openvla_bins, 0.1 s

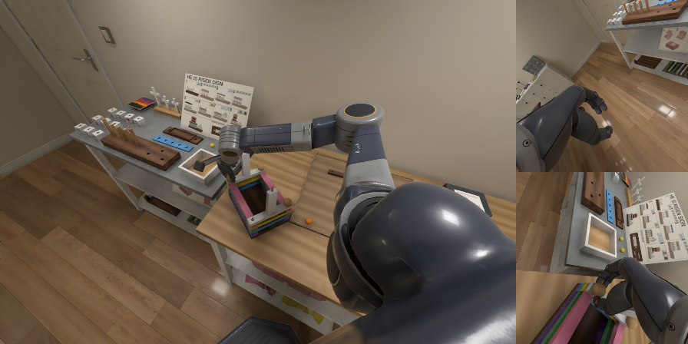R -104 18 718, 19 70 68, -55 -50 67, 22, tips 14 28 124, 23 66 125, 6 65 125, -10 42 57, -22 42 51. L -538 292 274, 0 69 72, 70 52 -49, 32, tips 15 -23 124, 23 -70 125, 7 -70 125, -10 -40 66, -22 -39 59. Base. Head -34 46. Camera 651, 0 -69 -72

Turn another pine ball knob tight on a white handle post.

128 128 128 132 159 154 19 128 128 128 128 128 128 128 128 128 128 128 128 128 128 128 128 128 128 128 128 128 86 128 128 128 128 128 128 128 128 128 128 128 128 128 128 128 128 128 128 128 128
